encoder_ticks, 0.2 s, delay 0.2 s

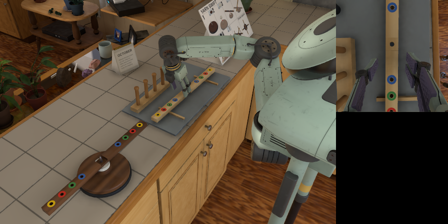R joints 61 115 -80 104 -78 105 129, 694 -107 74, 3 -32 -95, -100 -8 0, 56. Torso joints 618. Base. Camera -13 738 869, 52 -56 -64, -75 -66 -3
2738,3356,1135,3231,1161,3240,3517,56,618,0,0,2048

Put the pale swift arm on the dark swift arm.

2738,3337,1109,3252,1140,3217,3531,56,618,0,0,2048
